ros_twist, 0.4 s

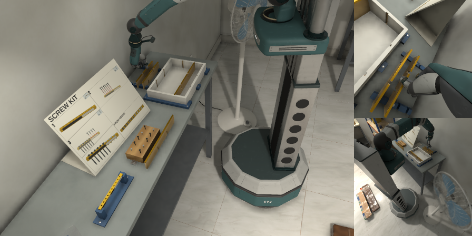R 714 -54 927, -16 -54 -83, 46 70 -54, 0, tips 51 53 114, 20 41 116, 5 43 114. Base. Camera 350 1278 1837, 11 -71 -70, -99 -7 -8

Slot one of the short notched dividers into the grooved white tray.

twist: {linear: {x: -0.003, y: 0.000, z: -0.044}, angular: {x: -0.01, y: -0.03, z: 0.00}}
gripper: {position: 0.000}
thumb: {thumb_x: 0.000, thumb_y: 0.000, thumb_z: 0.000}
index: {index_x: 0.000, index_y: 0.000, index_z: 0.000}
middle: {middle_x: 0.000, middle_y: 0.000, middle_z: 0.000}
cmd_vel: {linear: {x: 0.000, y: 0.000}, angular: {z: 0.000}}
